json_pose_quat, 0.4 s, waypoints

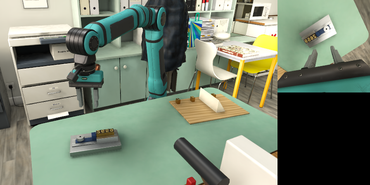R 352 -636 973, 0 0 -100, -64 -77 0, 45. Camera 1015 -931 1353, -71 56 -43, 62 79 1
{"arm": {"position": [0.352, -0.636, 0.973], "rotation": [0.001, 0.940, -0.342, 0.000], "gripper": 0.045}}

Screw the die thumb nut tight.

{"arm": {"position": [0.349, -0.628, 0.974], "rotation": [-0.001, 0.940, -0.342, -0.002]}}
